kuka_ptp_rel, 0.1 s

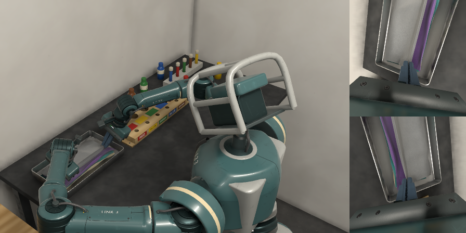R joints 93 25 -95 87 -103 65 -27, 580 -48 55, 38 20 -90, 92 0 39, 2. L joints 97 42 -101 91 -95 59 -41, 585 168 58, 39 -21 -90, -92 1 -40, 2. Torso joints 296. Base. Camera -263 787 1031, 44 -68 -58, -83 -56 4

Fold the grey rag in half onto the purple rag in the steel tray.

R: PTP_REL {A1 -0.34, A2 0.17, A3 -0.05, A4 0.38, A5 0.38, A6 0.12, A7 0.01}
R: GRIP(0.9)
L: PTP_REL {A1 -0.28, A2 0.22, A3 -0.05, A4 0.36, A5 0.36, A6 0.17, A7 -0.12}
L: GRIP(0.0)
